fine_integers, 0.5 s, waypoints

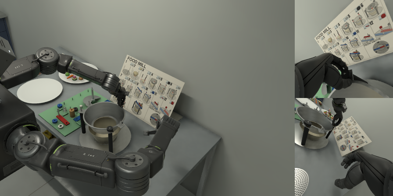R 534 -340 211, 0 0 -100, 76 65 0, 40, tips 13 14 105, 20 66 105, 5 66 105, -8 34 55, -18 33 50. L 639 4 173, 0 -1 -100, -91 -43 0, 24, tips 12 -20 105, 21 -56 106, 5 -56 106, -8 -33 56, -18 -33 50. Base. Camera -152 -809 1063, 62 50 -60, 66 -75 5
53356,-33982,21079,-13207,-28479,-52,3958,1266,1352,10488,2003,6577,10541,521,6563,10548,-799,3361,5537,-1794,3277,4997,63913,450,17265,26470,-16814,41,2375,1216,-1973,10453,2053,-5592,10568,521,-5623,10593,-800,-3329,5550,-1831,-3256,4978,0,0,0

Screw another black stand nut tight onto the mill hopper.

53342,-34025,21081,-13183,-28589,86,3940,1278,1328,10488,2000,6586,10539,516,6587,10570,-803,3363,5508,-1779,3289,4956,63865,433,17256,24915,-19048,-10,582,1533,-4552,9535,1822,-4352,10125,437,-4382,10020,-793,-3347,5115,-1654,-3279,4617,0,10,6
